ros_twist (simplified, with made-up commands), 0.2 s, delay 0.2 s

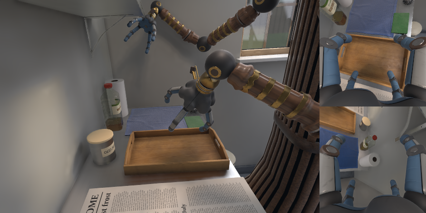R 785 -231 475, 28 69 -66, 93 -37 1, 195, tips 0 -110 179, 109 0 179, 0 109 179, -109 0 179. L 461 243 193, 39 -50 -78, -47 -83 30, 160, tips 0 90 179, 90 0 179, 0 -90 179, -90 0 179. Camera 403 911 504, 22 -90 -38, -98 -21 -6

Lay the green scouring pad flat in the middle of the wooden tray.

right_twist: {linear: {x: 0.000, y: 0.000, z: 0.000}, angular: {x: 0.00, y: 0.00, z: 0.00}}
right_gripper: {position: 0.195}
right_thumb: {thumb_x: 0.000, thumb_y: 0.000, thumb_z: 0.000}
right_index: {index_x: 0.000, index_y: 0.000, index_z: 0.000}
right_middle: {middle_x: 0.000, middle_y: 0.000, middle_z: 0.000}
right_ring: {ring_x: 0.000, ring_y: 0.000, ring_z: 0.000}
left_twist: {linear: {x: -0.013, y: -0.226, z: -0.043}, angular: {x: -0.03, y: 0.14, z: -0.10}}
left_gripper: {position: 0.160}
left_thumb: {thumb_x: 0.000, thumb_y: 0.000, thumb_z: 0.000}
left_index: {index_x: 0.000, index_y: 0.000, index_z: 0.000}
left_middle: {middle_x: 0.000, middle_y: 0.000, middle_z: 0.000}
left_ring: {ring_x: 0.000, ring_y: 0.000, ring_z: 0.000}
